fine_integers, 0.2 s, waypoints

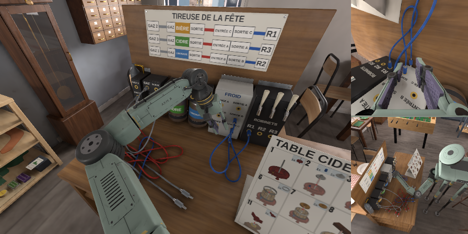R 741 35 132, 15 -49 -86, -11 85 -51, 30. Base. Camera 235 33 563, 72 30 -63, 38 -92 0
74135,3544,13222,-2258,29099,-7918,3001,0,0,0

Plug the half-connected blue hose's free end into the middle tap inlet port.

72830,4088,9222,-2722,28184,-11083,3000,-35,28,-2
